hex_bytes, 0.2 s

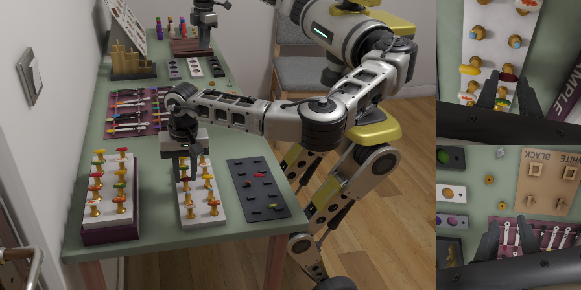R -45 453 1264, -1 100 0, 49 0 -87, 27. L -75 575 690, -1 100 -1, -98 -1 -18, 28. Base. Camera 636, 0 57 82, 100 -1 0

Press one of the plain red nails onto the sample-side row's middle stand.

800800800800800800C03800800781800800800FF8800800800
